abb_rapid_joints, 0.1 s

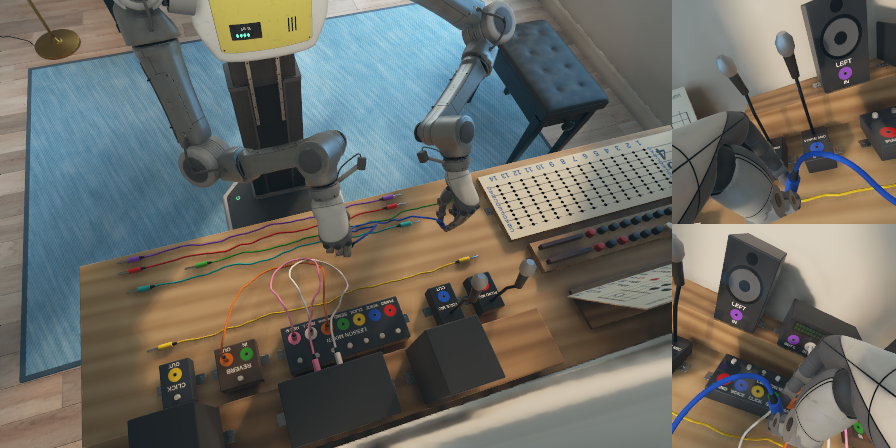R joints 31 1 -47 103 -8 -97 67, 586 63 221, 6 16 -99, 99 -16 3, 0, tips 17 40 134, 17 64 135, 7 48 67, -11 47 60. L joints 12 63 -44 119 11 -54 88, 566 338 160, 15 -23 -96, -95 -28 -8, 1, tips 16 -38 135, 17 -62 136, 7 -48 68, -11 -46 60. Torso joints 854. Base. Camera 947 -97 1074, -44 16 -88, 28 96 4
T_ROB_R: MoveAbsJ [31.2,1.3,-47.1,103.4,-7.9,-96.8,67.2], vmax, fine, tool0;
T_ROB_R: g_MoveTo 0.0;
T_ROB_R: Set_thumb [16.9,40.0,133.6];
T_ROB_R: Set_index [17.1,64.1,135.2];
T_ROB_R: Set_middle [6.9,48.3,67.4];
T_ROB_R: Set_ring [-10.8,47.0,60.3];
T_ROB_L: MoveAbsJ [12.1,63.4,-44.2,119.1,11.0,-53.8,88.2], vmax, fine, tool0;
T_ROB_L: g_MoveTo 1.4;
T_ROB_L: Set_thumb [16.4,-37.7,134.6];
T_ROB_L: Set_index [17.2,-62.4,136.2];
T_ROB_L: Set_middle [7.3,-48.3,67.7];
T_ROB_L: Set_ring [-10.7,-46.3,59.9];
Set_torso [853.8];
Set_base [0.0,0.0,0.0];

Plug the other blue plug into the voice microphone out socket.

T_ROB_R: MoveAbsJ [36.0,5.6,-48.1,98.2,0.1,-84.5,77.6], vmax, fine, tool0;
T_ROB_R: Set_thumb [17.8,55.6,128.4];
T_ROB_R: Set_index [19.9,46.4,128.3];
T_ROB_R: Set_middle [6.9,48.5,67.5];
T_ROB_R: Set_ring [-10.8,47.1,60.2];
T_ROB_L: MoveAbsJ [15.4,58.9,-42.1,110.5,15.7,-44.7,89.0], vmax, fine, tool0;
T_ROB_L: g_MoveTo 0.0;
T_ROB_L: Set_thumb [20.4,-53.7,129.6];
T_ROB_L: Set_index [20.2,-45.4,130.3];
T_ROB_L: Set_middle [7.2,-48.4,67.6];
T_ROB_L: Set_ring [-10.7,-45.4,60.6];
Set_base [0.2,0.1,0.0];
